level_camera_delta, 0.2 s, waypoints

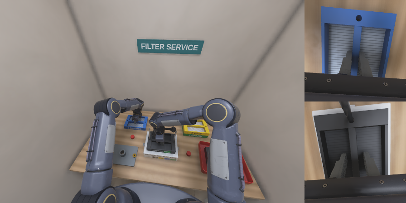R 72 668 358, 21 98 -3, -13 -1 -99, 34. L -151 728 578, -21 98 2, 12 0 99, 13. Base. Camera 1539, 0 65 76, 100 0 0

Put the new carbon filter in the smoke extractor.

R501489500 L500499500500500500494
